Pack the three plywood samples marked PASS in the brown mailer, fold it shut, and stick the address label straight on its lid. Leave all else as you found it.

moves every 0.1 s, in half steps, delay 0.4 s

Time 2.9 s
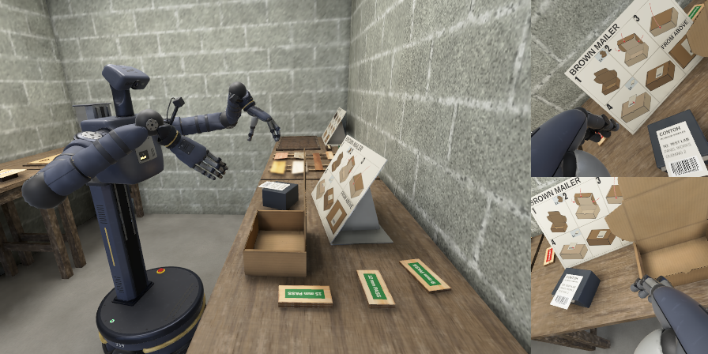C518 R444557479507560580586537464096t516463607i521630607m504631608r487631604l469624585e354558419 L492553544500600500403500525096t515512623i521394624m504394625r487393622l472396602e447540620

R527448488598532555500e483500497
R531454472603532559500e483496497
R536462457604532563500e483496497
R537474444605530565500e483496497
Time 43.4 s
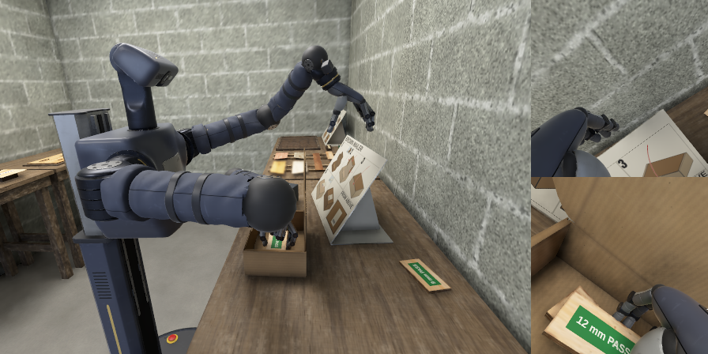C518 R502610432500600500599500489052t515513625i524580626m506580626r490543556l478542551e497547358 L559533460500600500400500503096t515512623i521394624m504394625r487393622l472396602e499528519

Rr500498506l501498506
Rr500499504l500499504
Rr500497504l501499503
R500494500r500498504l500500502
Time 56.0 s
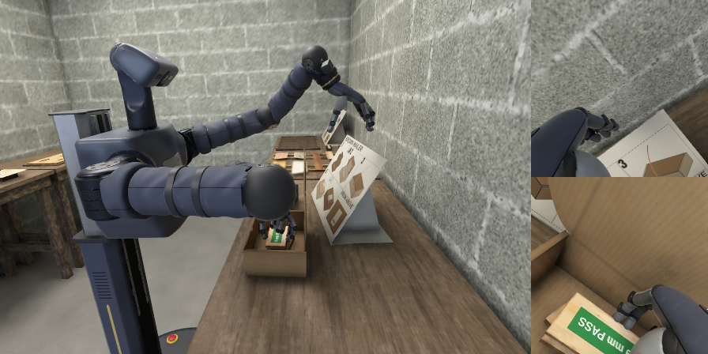C518 R502606433500600500599500489051t517514624i524580626m506580625r490543556l478542551e497542359 L559533460500600500400500503096t515512623i521394624m504394625r487393622l472396602e499528519

Rt500496500i500504500m500504500
Rt499494500i500506500m500506500r500498503l501499504
Rm500505500r500499503l500499503
Rr500498506l501498506
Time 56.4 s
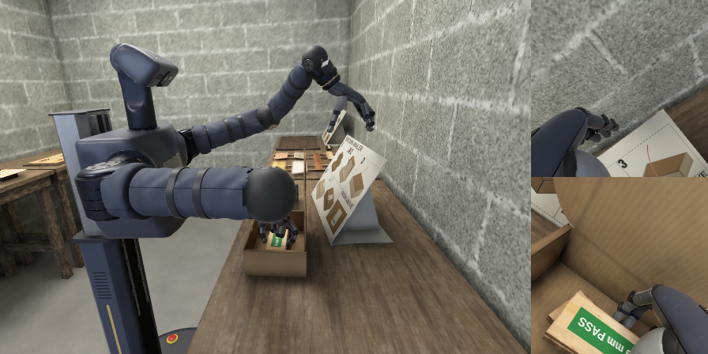C518 R502608433500600500599500489056t516511625i524582626m506582625r490543556l478542551e498543359 L559533460500600500400500503096t515512623i521394624m504394625r487393622l472396602e499528519

Rr500500504l500499503
R500492500r500500504l500500503e500492500 L500494500e500492500
R500482500r500500502l500500502e500480500 L500482500e500482500
R499470499r500500502e500470500 L499468501e500470500
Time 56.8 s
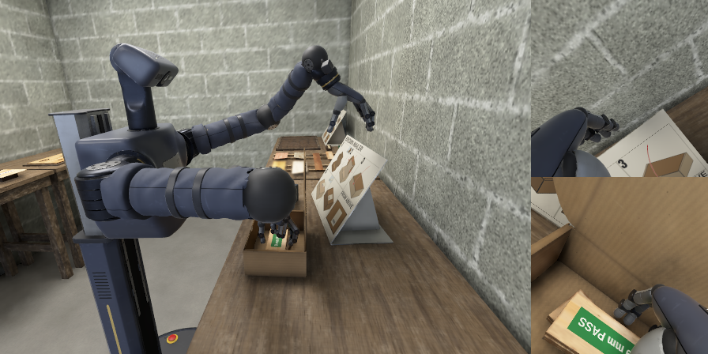C518 R502608433500600500599500489067t516505625i524588626m506588625r490542559l478541554e498543359 L559533460500600500400500503096t515512623i521394624m504394625r487393622l472396602e499528519

R497460500l501500501e500462500 L497458500e501462499
R499450501r500499501l501500501e500454500 L499450499e500454497
R500452500r500499501e500454500 L500452500e500454497
R500454500e499458499 L500454500e499456499
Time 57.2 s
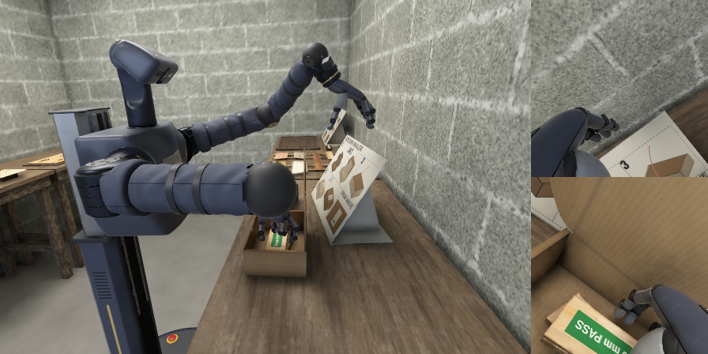C518 R502605433500600500599500489068t515505625i524588626m506588625r490541564l478540558e498541359 L559530461500600500400500503096t515512623i521394624m504394625r487393622l472396602e499526519

R500464500r500500501e500464500 L500464500e500464500
R500466500e500464500 L500466500e500466500
R500468500e500468500 L500468500e501468501
R500462500e500464500 L500462500e500462500
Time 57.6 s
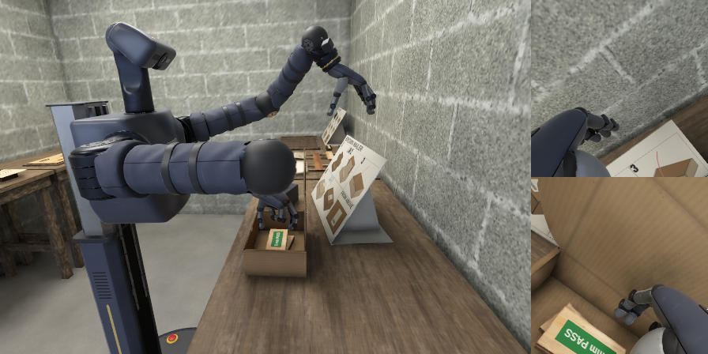C518 R502595433500600500599500489068t515505625i524588626m506588625r490540565l479539559e498532359 L559519461500600500400500503096t515512623i521394624m504394625r487393622l472396602e499517518

R500462500e500462500 L500462500e500462500
R499462499e500462500 L500462500e500462500
R499462499e500462500 L499464499e500462500
R500464500e500464500 L499464499e500462500
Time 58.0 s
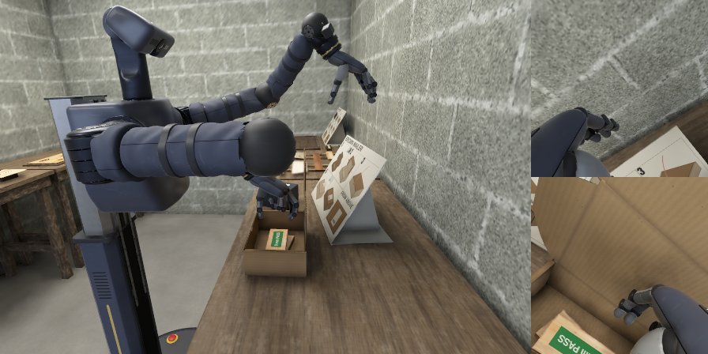C518 R502587433500600500599500489068t515505625i524588626m506588625r490540566l479539559e498524359 L559512460500600500400500503096t515512623i521394624m504394625r487393622l472396602e499509518

R500464500e500464500 L500462500e500464500
R500462500e500462500 L500462500e500462500
R500462500e500462500 L500464500e501464501
R500468500e501464501 L499468501e501466504
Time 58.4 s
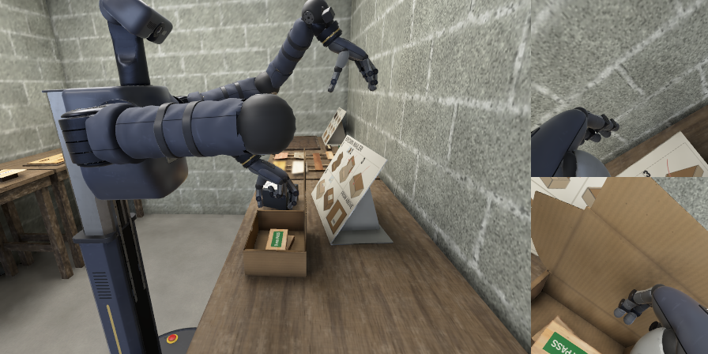C518 R502578433500600500599500489068t515505625i524588626m506588625r490540566l479539559e498515359 L559503460500600500400500503096t515512623i521394624m504394625r487393622l472396602e499500518

R500478500e501472501 L499478501e500472506
L500488500
hold
R500498500
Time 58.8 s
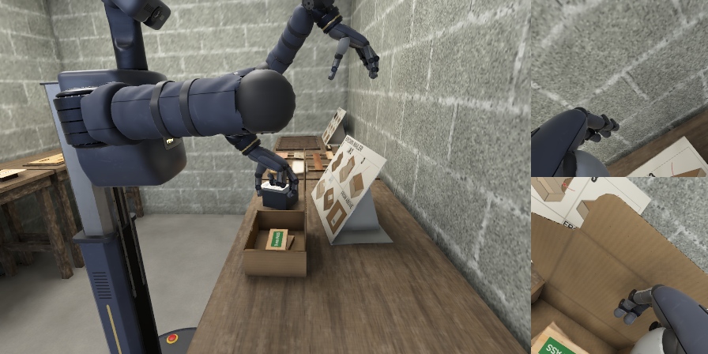C518 R502570433500600500599500489068t515505625i524588626m506588625r490540566l479539559e498507359 L559495460500600500400500503096t515512623i521394624m504394625r487393622l472396602e499492518

hold
hold
hold
B493500499
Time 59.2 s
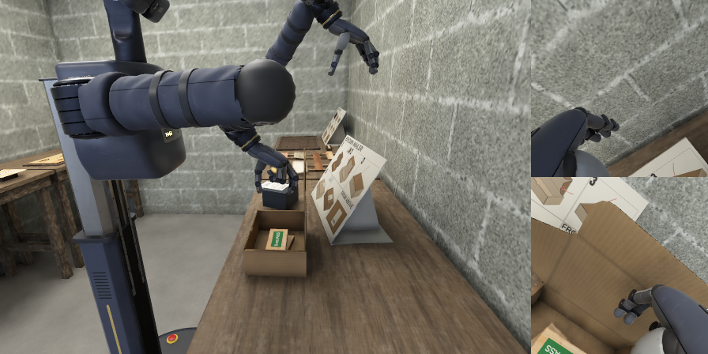C518 R502568433500600500599500489068t515505625i524588626m506588625r490540566l479539559e498503359 L559493461500600500400500503096t515512623i521394624m504394625r487393622l472396602e499488519

L500500500 B480500496
B466500492
B454500489
B448501488
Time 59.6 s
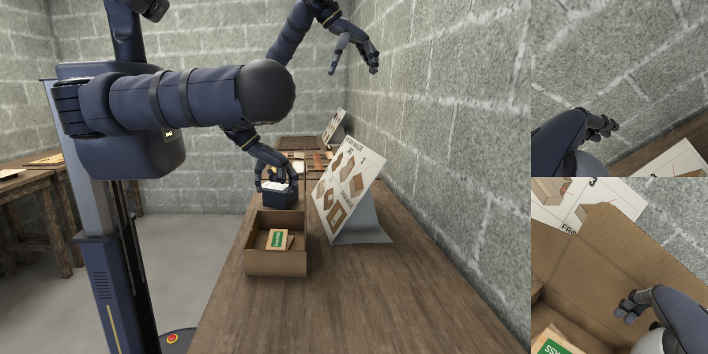C518 R501568433500600500599500489068t515505625i524588626m506588625r490540566l479539559e498503359 L559493460500600500400500503096t515512623i521394624m504394625r487393622l472396602e499488519

B448501488
B454500491
B465500494
B480500495
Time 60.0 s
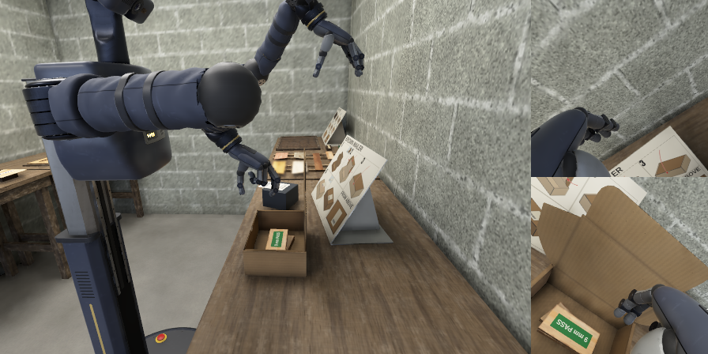C518 R486568431500600500599500487068t515505625i524588626m506588625r490540566l479539559e482503358 L544494457499600500400499506096t515512623i521394624m504394625r487393622l472396602e487488518

hold
hold
hold
hold
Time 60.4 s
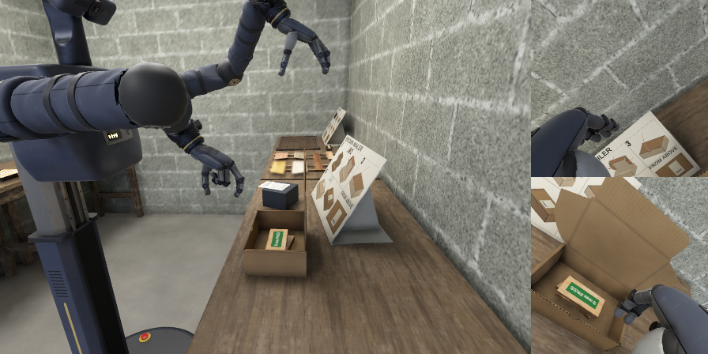C518 R466567430501600500599499484068t515505625i524588626m506588625r490540566l479539559e460503357 L524492455501600500400501508096t515512623i521394624m504394625r487393622l472396602e469488516

hold
hold
Li501500500r500507501l500501501
Li502500500m501500500r500533498l502518507
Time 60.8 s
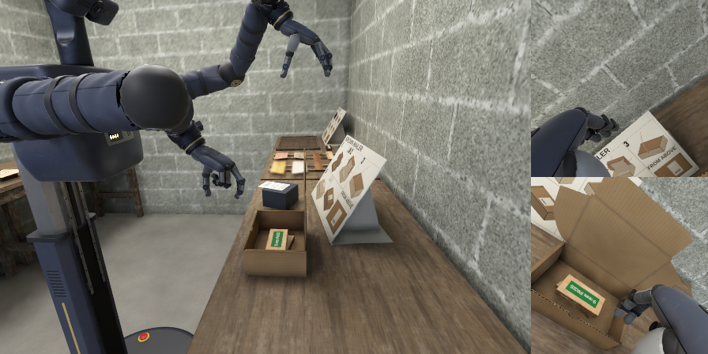C518 R466568429500600500599500484068t515505625i524588626m506588625r490540566l479539559e458503356 L525493454500600500400500509096t515512623i521394624m504394625r487393622l472396602e468488516

Lm502500500r501561474l505549500
Li502500500r502553453l507562474
Lr499527452l504541454
Lr501506475l501514463
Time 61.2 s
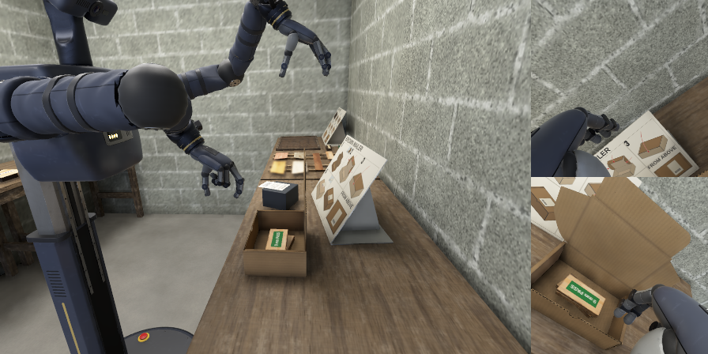C518 R466568430500600500599500484068t515505625i524588626m506588625r490540566l479539559e458503356 L525493454500600500400500509096t515512623i522395624m504394625r488399622l472397603e468488516

Ll500500482
Lr501500498l501500496
R503498497t500507500i500494500m500492500 L500506503t500493501i500510501m500508500r501500496l501499496
R509496492t500511500i500490500m500488500 L500514506t500488501i500515501m500512500
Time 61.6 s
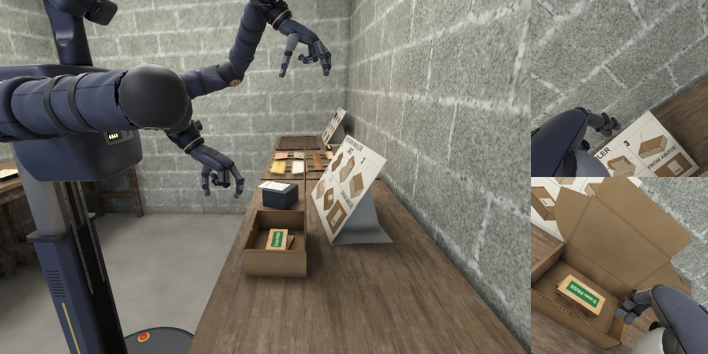C518 R466568430500600500599500484068t515505625i524588626m506588625r490540566l479539559e458503356 L524493454500600500400500509096t515512623i524395624m506394625r489460573l478462571e468488516

R520492483t500511500i500489500m500488500 L500530511t500487501i500513500m500512500r500500498
R536486471t499510500i500489500m500488500 L501552518499500501500t500488500i500511500m500512500
R550480457503498500500t499510500i500489500m500495500 L504572524t500487500i500512500m500512500
R563476447t500509500i500493500m500494500 L505586531497502500500t500488500i500512500m500512500
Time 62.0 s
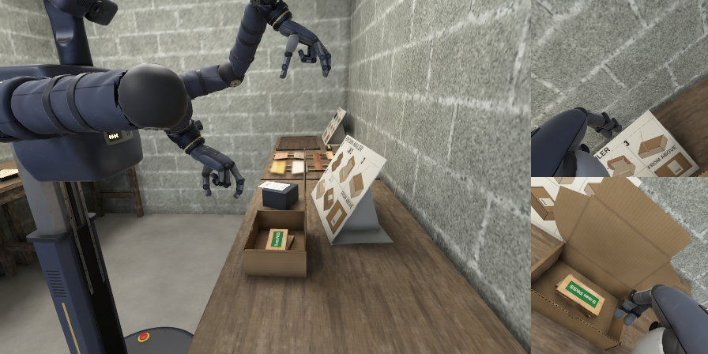C518 R466568429500600500599500484061t516508625i524584626m506584626r490540566l479539559e458503356 L525494455500600500400500509092t515508624i524402626m506399625r490460567l479461560e468488516

R569474441501498501500t500500499i500497499m500497499e461478432 L504594533t500488500i500512500m500512500
R569472441501498501500t501505499i499495499m500494499r500500499l500500499e461478440 L502596534499502501500t500490500i500512500m500512500
R570470440503498500500t500501500i500498500m500499500r500499500l500500501e461486446 L501596535t500490500i500505500m500512500
R570472440503498500500t500507499i500497499m500498499r500500499l500500499e465490456 L504596535497500503500t500491500i500505500m500505500
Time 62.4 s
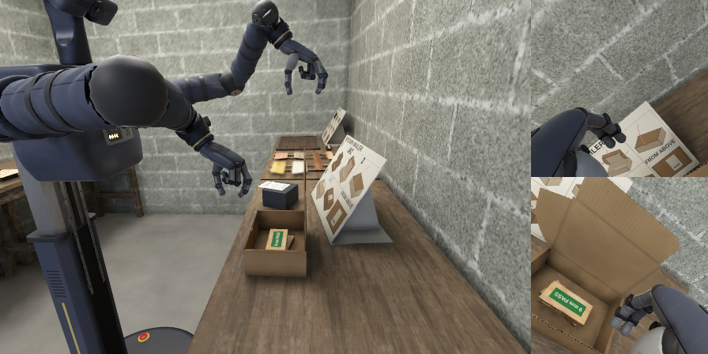C518 R475564421500600501599500485034t515522625i524570626m506571626r490540566l479539559e454501347 L525507459500600499400500509059t515491624i524418625m506415625r490460566l479461559e467496522

R570474440t500501500i500501500m500501500r500500501l500500501 L505596534496500501500t500497500m500504500
R571476441501498499500 L502598534497502500500t500497500e471544539
R574486447503498500500i500502501m500501501 L502592534t500496499i499503499m500504499r500500499e470536538
R575504454503498500500 L503578528499502501500t500498500i499500500m500501500
